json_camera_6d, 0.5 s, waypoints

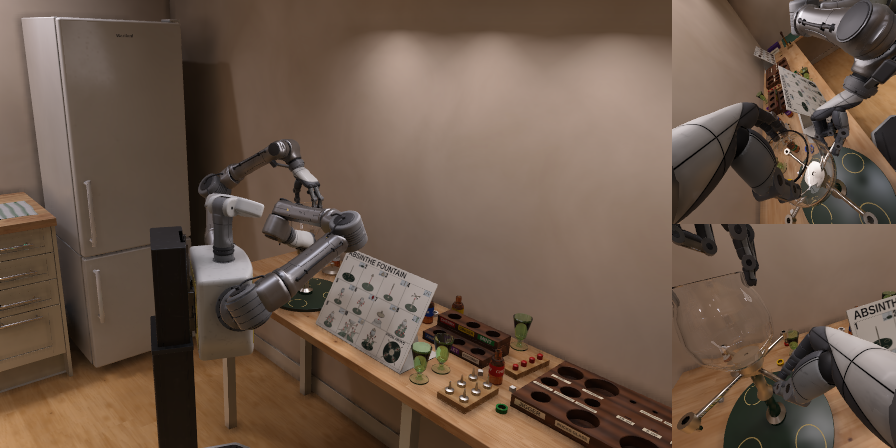R -127 92 2208, -12 46 88, 99 -1 14, 0, tips 17 39 134, 18 58 135, 7 48 68, -11 47 60. L -114 -68 2232, -2 95 30, -79 -20 58, 76, tips 11 -6 134, 28 -98 135, 7 -99 136, -11 -47 60. Base. Camera 1782, 3 -95 -30
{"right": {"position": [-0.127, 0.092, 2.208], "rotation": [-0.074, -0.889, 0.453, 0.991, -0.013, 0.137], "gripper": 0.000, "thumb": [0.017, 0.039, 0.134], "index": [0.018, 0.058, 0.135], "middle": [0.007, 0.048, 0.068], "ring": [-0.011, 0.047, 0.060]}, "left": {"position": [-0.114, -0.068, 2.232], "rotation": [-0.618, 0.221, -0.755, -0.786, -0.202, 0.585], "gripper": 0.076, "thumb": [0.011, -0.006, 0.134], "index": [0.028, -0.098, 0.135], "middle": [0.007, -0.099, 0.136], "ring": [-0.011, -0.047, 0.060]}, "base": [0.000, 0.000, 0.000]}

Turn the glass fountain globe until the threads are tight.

{"right": {"position": [-0.129, 0.090, 2.208], "rotation": [-0.052, -0.888, 0.457, 0.994, -0.003, 0.107], "gripper": 0.000, "thumb": [0.020, 0.074, 0.117], "index": [0.024, 0.028, 0.119], "middle": [0.007, 0.048, 0.068], "ring": [-0.011, 0.047, 0.060]}, "left": {"position": [-0.115, -0.069, 2.233], "rotation": [-0.652, 0.209, -0.729, -0.758, -0.210, 0.618], "gripper": 0.061, "thumb": [0.009, -0.043, 0.128], "index": [0.024, -0.077, 0.134], "middle": [0.008, -0.081, 0.134], "ring": [-0.012, -0.046, 0.060]}, "base": [0.000, 0.000, 0.000]}
